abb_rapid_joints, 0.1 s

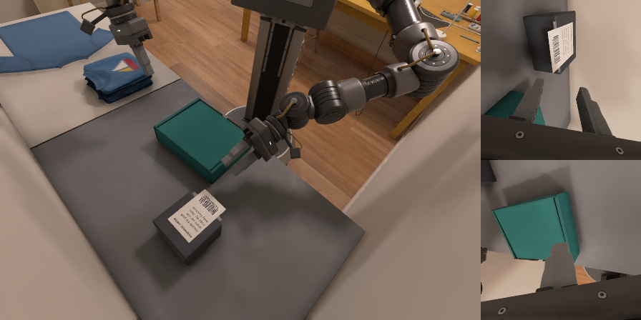R joints 114 42 -119 100 -49 20 -7, 577 -232 201, 14 40 -91, -30 -86 -42, 0. L joints 78 30 -102 91 -4 -31 -12, 721 78 127, 78 -47 -42, 23 -42 88, 45. Torso joints 696. Base. Camera 1035 168 625, -56 -13 -82, -36 93 10
T_ROB_R: MoveAbsJ [113.5,42.0,-118.6,100.3,-49.1,19.7,-7.1], vmax, fine, tool0;
T_ROB_R: g_MoveTo 0.0;
T_ROB_L: MoveAbsJ [77.8,29.9,-102.4,90.5,-4.4,-30.7,-11.6], vmax, fine, tool0;
T_ROB_L: g_MoveTo 44.7;
Set_torso [696.3];
Set_base [0.0,0.0,0.0];

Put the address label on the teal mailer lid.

T_ROB_L: MoveAbsJ [74.2,28.1,-101.5,85.6,1.5,-29.9,-12.1], vmax, fine, tool0;
Set_base [0.1,0.0,0.0];
